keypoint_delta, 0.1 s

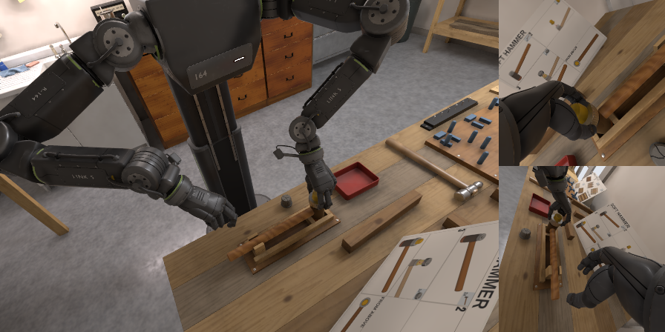R -145 488 330, 0 100 0, 98 0 -19, 44, tips 13 11 104, 20 67 105, 5 68 105, -8 34 56, -18 33 50. L 102 589 441, 0 100 2, -37 -2 93, 40, tips 14 -14 105, 20 -66 105, 5 -68 105, -9 -33 54, -18 -33 48. Base. Camera 688, -10 70 71, 99 15 0

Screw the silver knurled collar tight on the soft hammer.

R500500500505500499496500501t500500500i500500500m500499500r500500500l499500499 L501499502532502484470500508t502466488i499517496m500519494r500500497l501499498 B500500500
